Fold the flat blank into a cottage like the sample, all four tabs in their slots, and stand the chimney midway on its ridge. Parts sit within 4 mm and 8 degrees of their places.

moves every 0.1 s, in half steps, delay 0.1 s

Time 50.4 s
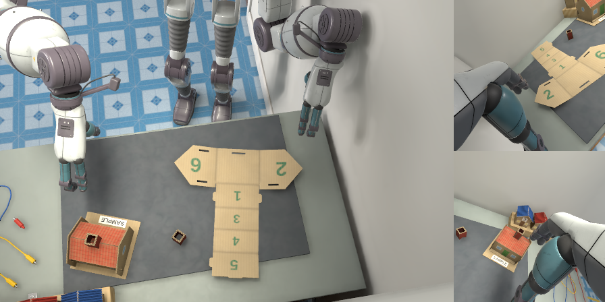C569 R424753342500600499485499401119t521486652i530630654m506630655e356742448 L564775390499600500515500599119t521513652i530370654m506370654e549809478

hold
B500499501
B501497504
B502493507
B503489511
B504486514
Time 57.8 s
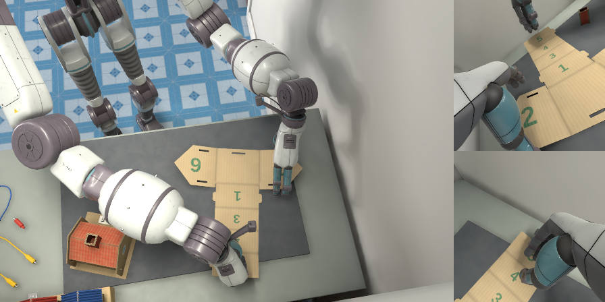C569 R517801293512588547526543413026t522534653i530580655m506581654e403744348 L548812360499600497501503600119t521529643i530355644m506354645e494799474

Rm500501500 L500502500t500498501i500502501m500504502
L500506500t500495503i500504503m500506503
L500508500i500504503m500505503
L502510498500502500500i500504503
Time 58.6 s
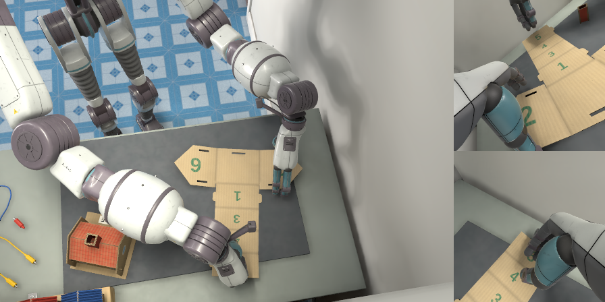C569 R517801293512588546526542413026t521535653i530581655m506581654e403744348 L548815359499600498502502600119t521523646i530360647m506360649e494799474

L500510498t500501500i500501501m500501500
L502510498t501500500
L502510498t500502500i500499500m500499500
L500512498m500499500
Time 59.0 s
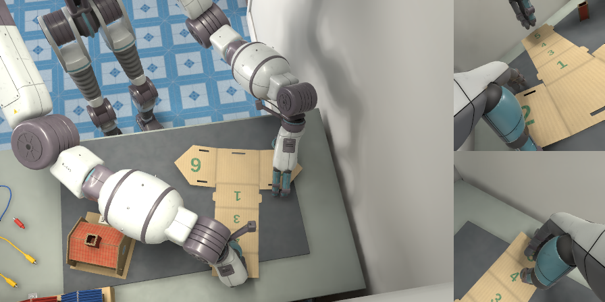C569 R517801293512588546526542413026t521535653i530581655m506581654e403744348 L548817359499600498502502600119t521524646i530360648m506361649e494799474

L500512500
L500510500
L500510500
L500512500
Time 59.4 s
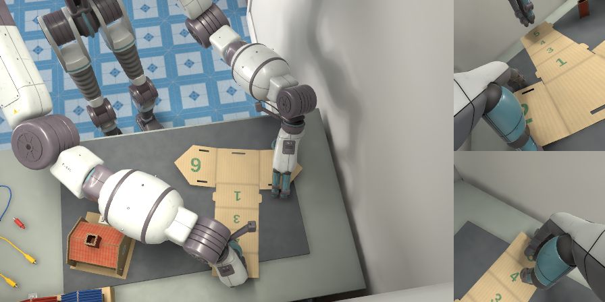C569 R517801293512588546526542413026t521535653i530581655m506581654e403744348 L548819359499600498502502600119t521524646i530361648m506360649e493799475

L500512500
L500500500t500499500
hold
hold
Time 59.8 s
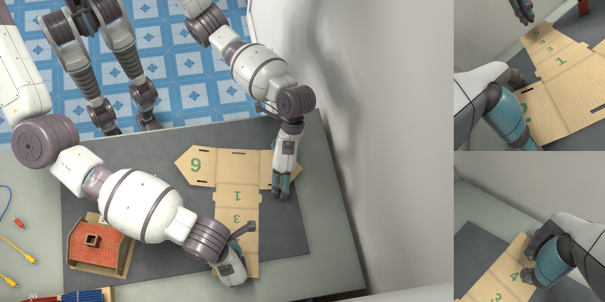C569 R517801293512588546526542413026t521535653i530581655m506581654e403744348 L548820359499600497502503600119t521524646i530361648m506360649e493799475

L500500500
hold
hold
L500498502t500498502i500503502m500503502
Lt500494504i500507504m500506504
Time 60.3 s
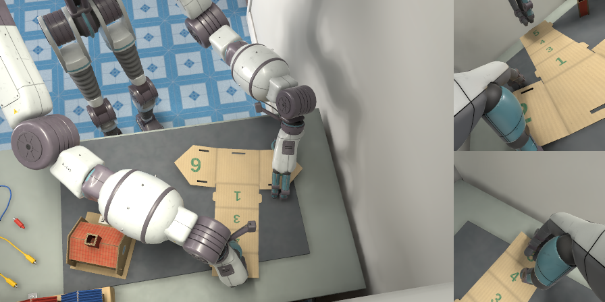C569 R517801293512588546526542413026t521535653i530581655m506581654e403744348 L548820359499600498502502600119t521523646i530361648m506360649e493799475

L500496502t500491505i500510505m500509505
L500496502500502500500t500493503i500507503m500507503
Lt500493502i500505502m500507502
L498500502500500500500t500498501i500499500m500506501
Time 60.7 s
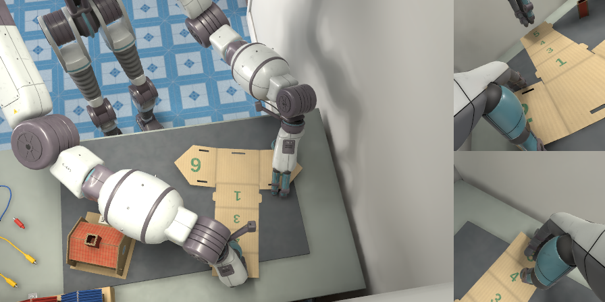C569 R517801293512588546526542413026t521535653i530581655m506581654e403744348 L548819359499600497503503600119t521517651i530369653m506366653e493799475

L491498516500492500500t500496501i500501500m500502500
L483496534500486500500t501493502i500505501
L471496553500480500500t501489503i500507502m500501500
L465496565500476500500
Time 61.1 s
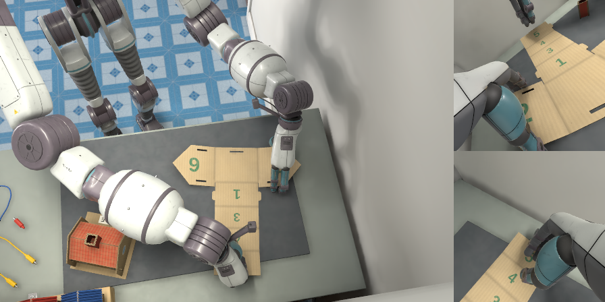C569 R517802293512588547526543413026t521535653i530581655m506581654e403744348 L547818362499600497498503600119t521515651i530369653m506369653e491801479

L460500570500476500500t500490503i500508503m500506502
L461500566500476500500t500489503i500511504e470520578
L466500552500480500500e482512569
L477500538500486500500
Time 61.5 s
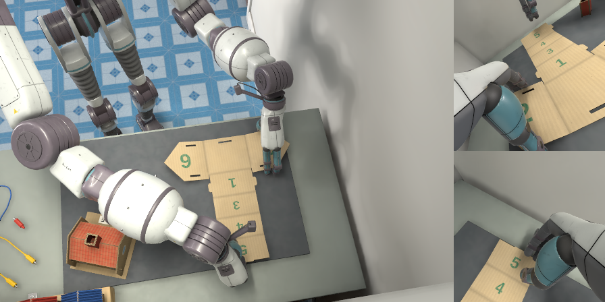C569 R517801293512588547526543413026t521535653i530581655m506581654e403744348 L539818377500600497480503598119t521514652i530369653m506370654e481807493

L488502519
L495502505502498502500
hold
hold
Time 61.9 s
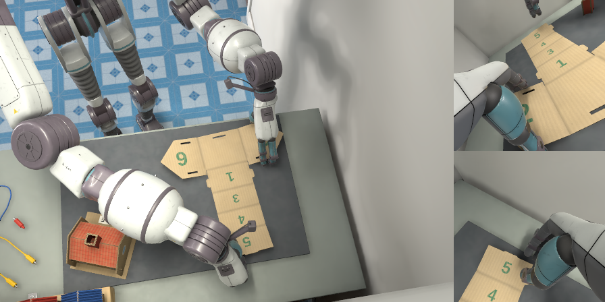C569 R517801293512588546526542413026t521535653i530581655m506581654e402744348 L536818382500600497473503596119t521515651i530370654m506371655e478808499

hold
hold
Lt500493502i500504501m500502500
Lt499500500i500499500m500501500
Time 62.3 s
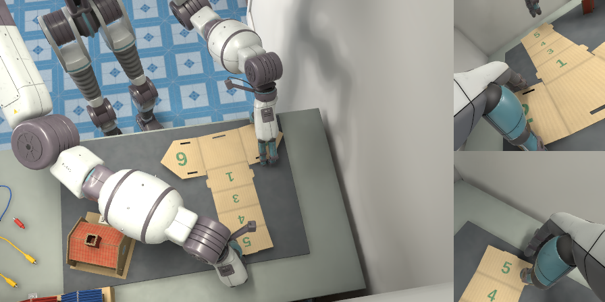C569 R517801293512588546526542413026t521535653i530581655m506581654e402744348 L536818382500600497473503596119t521515651i530370654m506371655e479808499

Lt500501500m500499500
hold
Lt500501499i500499500m500498499
hold
Lt500506496i500496497m500495497
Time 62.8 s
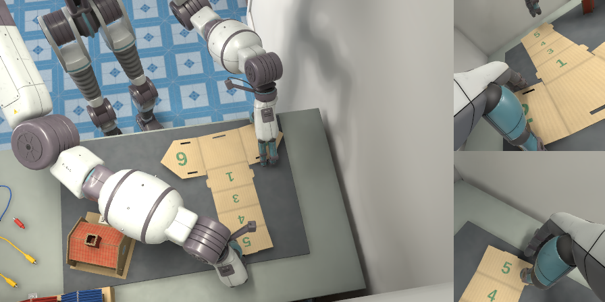C569 R517801293512588546526542413026t521535653i530581655m506581654e402744348 L536818382500600497473503596119t521517651i530368653m506370655e479808499

Lt500504498m500496498
Lt500502499i500495497
Li500495497m500498499
L500492500t500499500i500495497
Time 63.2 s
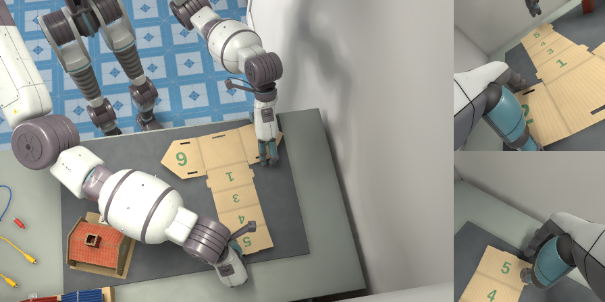C569 R517801293512588546526542413026t521535653i530581655m506581654e402744348 L536818382500600497473503596119t521521648i530369653m506365652e479808499

L500478500i500495497
L500464500i500495497
L500456500i500495497
L500464500i500495497
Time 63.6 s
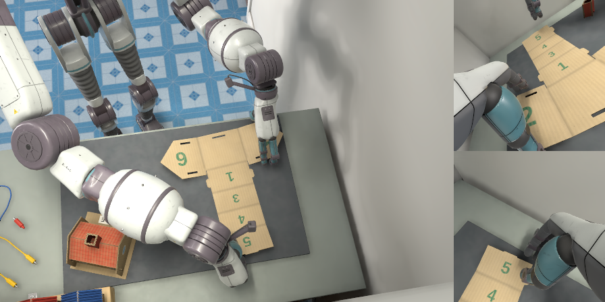C569 R517801293512588546526542413026t521535653i530581655m506581654e402744348 L536814382500600497473503596119t521520648i530369653m506364651e480808498

L500482500i500495497
Li500495497
hold
hold
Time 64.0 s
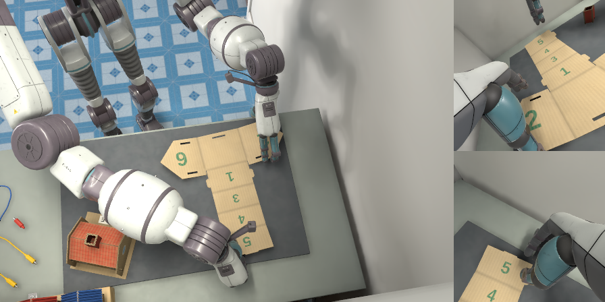C569 R517801293512588547526542413026t521535653i530581655m506581654e403744348 L536809382500600497473503596119t521520648i529369653m506364651e482807496

L490492500492500500500t500497502i500506502m500504502
R502502502 L476484501482502502500t500494504i500509502m500507503
R503502503500502500500 L464476504472504502500t500491504i500511501m500510503
R505502503 L460472504466504503500t500489503i501507499m500511501e458512552
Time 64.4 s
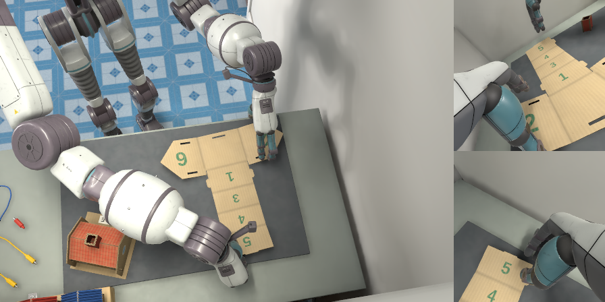C569 R517802293512588547526543413026t521535653i530581655m506581654e403744348 L532807381499599489474511596119t521517651i529379656m506369654e479808498

R504502501 L456474503464504504500t500489502m500511500e467508566
R504502501 L456478503464504504500i500505499m500511500e460508564
R504506501500502500500 L451494502464506504500t500495500i500507500m500510500e441510560
R504502501 L449508501462506504500t500494500i500510500m500511500e446504571
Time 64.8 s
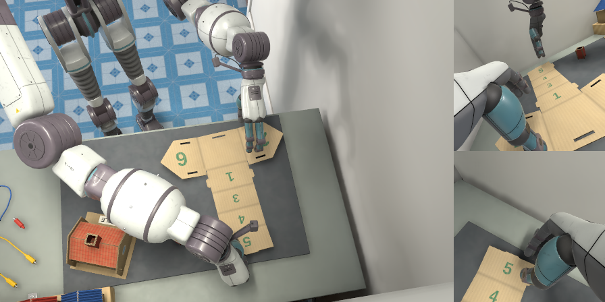C569 R518802294512588546525543413026t521535653i530581655m506581654e404744349 L523801381497593464477534591100t521504653i530386655m506383654e471810510

R504500501 L447522501462504504500t500491500i500511500m500511500e457496587
R502504502 L449534503464504504500t500490500i500511500m500511500
R504502501498502500500 L458532503470502504500t500489500i500511500m500511500
R504500499 L469522500478502503500t500489500i500511500m500511500
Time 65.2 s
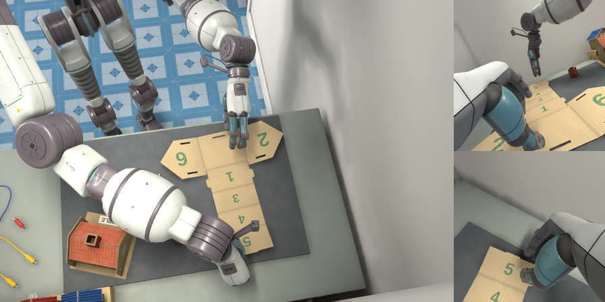C569 R519803294513588546524542413026t521535653i530581655m506581654e404744349 L512805380493581441479556580076t521494653i530399655m506396654e460810526

R502502500 L484512499t500489500i500511500m500511500
L494508499496500501500t500490500i500505500m500510500
Lt500490500i500504500m500505500
Lt500490500m500503500
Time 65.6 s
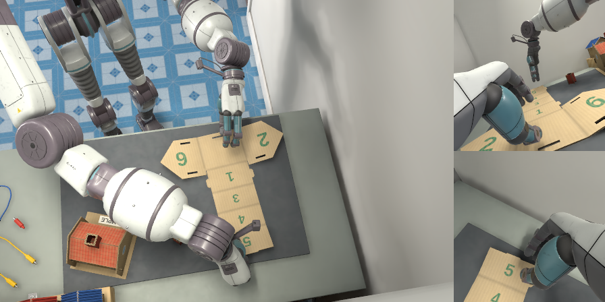C569 R519803294513588545524542412026t521535653i530581655m506581654e405744349 L509807380492576435478562576051t521481653i530410655m506410654e456810531

Lt500497500i500505500
Lt501487498i500511498m500507499
R500502500 Lt500499500i500499500m500501500
R502512500501498504500 L500508502t500499500
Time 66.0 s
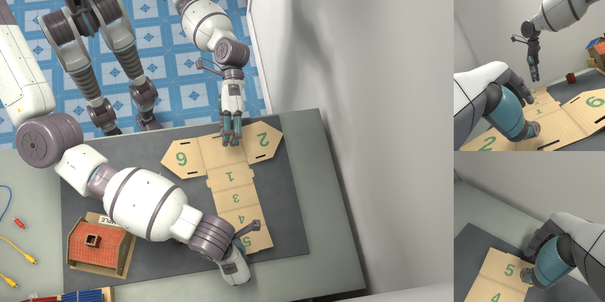C569 R519803294513588545524542412026t521535653i530581655m506581654e405744349 L509807380492576435478562576034t522471653i530418654m506414654e456810531

R502526500499496506500 L500518502
R504538501496494509500 L499528504i500498500
R504546501496494511500 L499530504498500502500
R504538501496496509500 L499526504
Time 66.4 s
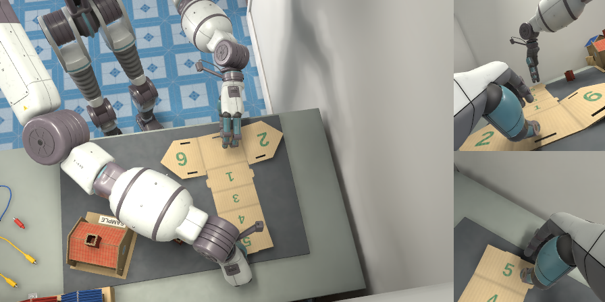C569 R520809294507589545524542413026t521535653i530581655m506581654e408743351 L509811381492576435478562576040t521472653i530412655m506412654e456809532

R504526499497498507500 L499520504
R500514500 L498512502
R500506500
R499502496498500500500 Lt499505501
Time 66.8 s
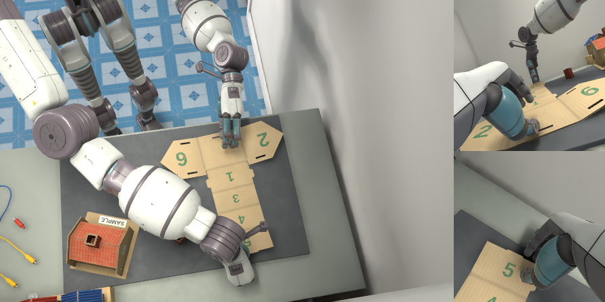C569 R520814294503590544524542413026t521535653i530581655m506581654e414742354 L509814382491576435478562575036t522468652i530412654m506412654e456809534

Lt499506501
R500500500 Lt499507501
R498504509 L502508498t499508501
R497506517
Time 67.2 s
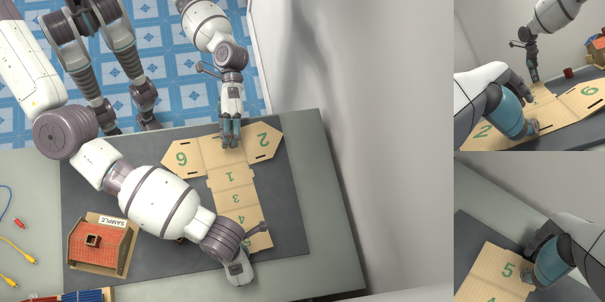C569 R520814294502590543524542412026t521535653i530581655m506581654e414742354 L509814382491576435478562575036t522468652i530412654m506412654e456809534

R496504521 L500508498t499510502
R494498522502500498500
R493486516505502493500 Lt498511502
R492476510509508484500 Lt498512502
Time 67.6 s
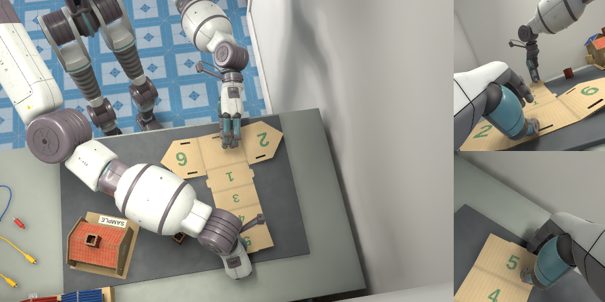C569 R519814299504590544524542412026t521535653i530581655m506581654e409746353 L509814382491576435478562575036t522468653i530412654m506412654e456809534

R492462510513512477500 Lt498513501
R487454515516516472500e425534485 Lt498514501
R484444522518518468500e420538489 Lt498515501
R484438528518518468500e419542495 Lt498515502
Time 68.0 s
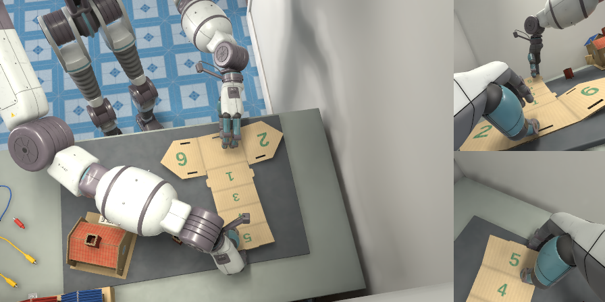C569 R517806302523583550524545414026t521535653i530582655m506581654e397753350 L509814381491576435478562575036t522469653i530412654m506412654e456809534

R480438541518518468500 Lt498515502
R477444554516518468500 Lt498515502
R474450571514518468500 Lt498516501
R471456584511518467500i500498499 Lt498517501
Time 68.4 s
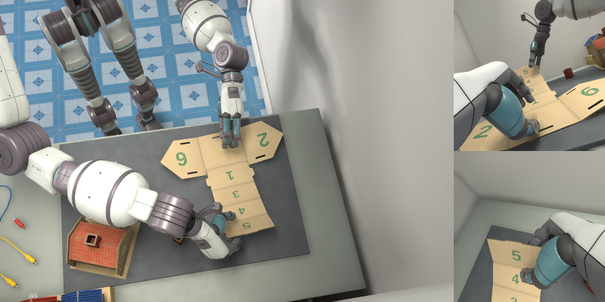C569 R513792312549570553523548415026t521535653i530582655m506581654e379764351 L509814381491576435478562575037t522469653i530412654m506412654e456809534

R468478599505516468500 Lt498518501
R466498608498512470500
R467518611488508474500 Lt498518502
R470536609479504480500e422568574 Lt498519502
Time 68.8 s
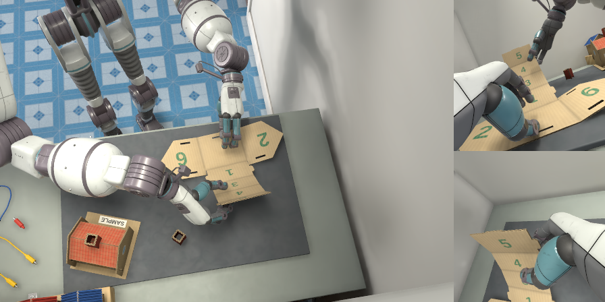C569 R507788332568557546524543413026t521535653i530582654m506581654e360780362 L509814381491575435478562575037t522470653i530412654m506412654e456809534

R472554600474502483500e428560577
R477566591468500484500i500498500e434558586 Lt498519501
R477570585465500487500e442556592 Lt498520501
R480568578465498487500
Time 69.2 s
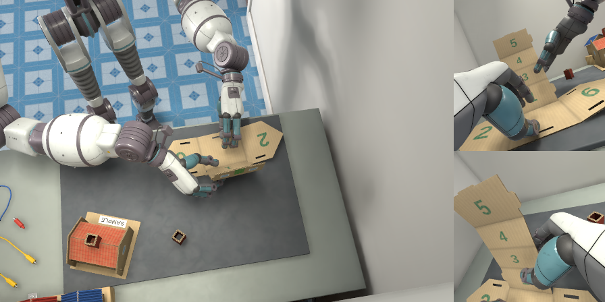C569 R501799351576557533526521406026t521535653i530582655m506581654e345793378 L509813381491575435478562575038t522470653i530412654m506412654e456809534

R485554565469498490500 L500514500t498520501
R490536549478500494500
R498518527489500496500i500497500 Lt498521501
Ri500497500
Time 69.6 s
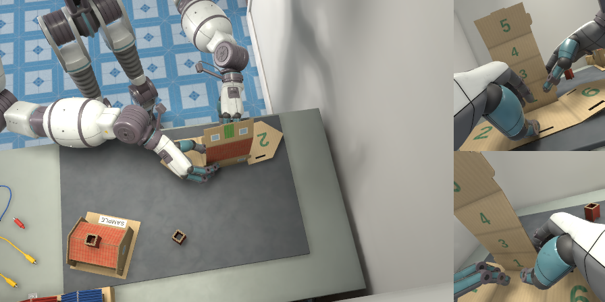C569 R498808363579557522526500404026t521535653i530581655m506582655e336802396 L509813381492575435478562575038t522471653i530412654m506412654e456809534

R502506502 Lt498521501
Lt498522501
R502502502 L502502500500500500500
hold
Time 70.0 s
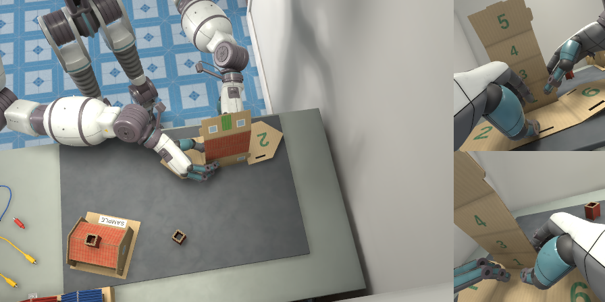C569 R498808363579557522527500404026t521535653i530581655m506582655e336802397 L509813381492575435478562575039t522471653i530412654m506412654e456809534

Ri500499499 Lt497520500
hold
Lt497516500
R502500500496500499500t500502500i500499500m500498500 Lt498518499i500496500m500496500
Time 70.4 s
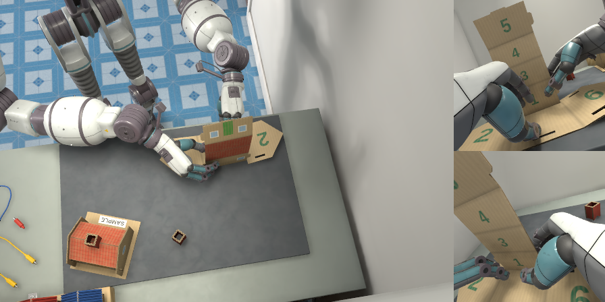C569 R498809363579557522527500404026t521535653i530581654m506581654e336802397 L509812381492575435478562575045t521477654i530412654m506412654e456809534

R502500498487504499500t500505500i500501500m500495500 Lt498522499i500492500m500492500
R502500500481508496500 L500510500t498526498i500490500m500489500
R502498500476508495500t500504500m500498500 Lt498527498i500492500m500491500
R502500500474508495500t500504500m500501500 Lt498527498i500495500
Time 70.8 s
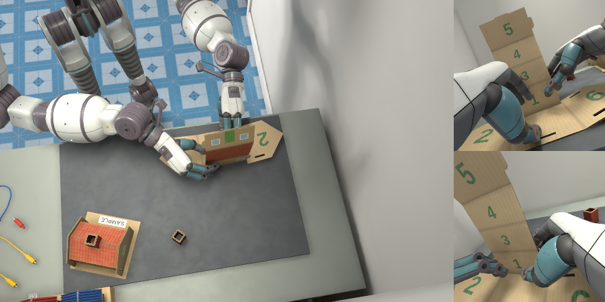C569 R498808362581557514523490403020t521539653i530582655m506578655e337804401 L509812381492575435478562575058t521481653i530403654m506403654e457809533

R503500497476508495500t500504500
R504502499478508494500t500504500e509518553
R504500499479508496500t500504500 Lt498521498
R504498499481508496500t500504500 Lt499519498
